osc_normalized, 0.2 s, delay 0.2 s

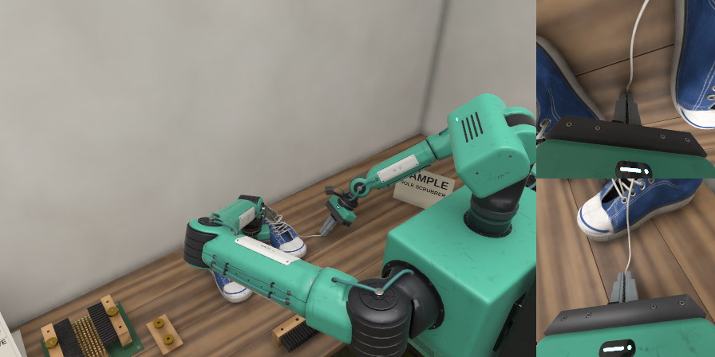R 614 -132 22, 16 59 -79, 97 -25 1, 2. L 659 134 19, -8 4 -100, -47 -88 0, 2. Base. Camera -200 650 1073, 67 -46 -59, -58 -81 -3

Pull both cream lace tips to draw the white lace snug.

[0.082, -0.061, 0.177, 0.022, -0.001, 0.055, 1.00, 0.015, 0.028, 0.249, -0.039, -0.021, -0.070, 1.00, 0.000, 0.000, 0.000]
